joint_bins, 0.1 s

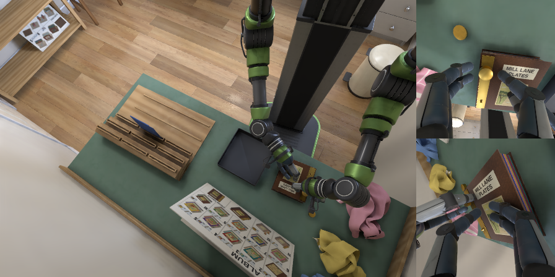R joints -23 -11 73 120 -38 50, 423 49 59, 40 58 -71, -39 -59 -70, 13, tips 0 -16 146, 12 14 147, -12 14 147. L joints -5 3 78 40 -81 87, 469 115 55, 0 0 -100, -3 -100 0, 43, tips 0 31 146, 12 -29 147, -12 -29 147. Torso joints 795. Base. Camera 677 -95 1011, -29 -23 -93, -36 92 -12

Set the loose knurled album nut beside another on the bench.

128 128 128 128 128 128 62 128 128 128 128 128 128 128 128 128 128 130 126 127 122 121 86 128 128 128 128 128 128 128 128 128 128 128 128 128
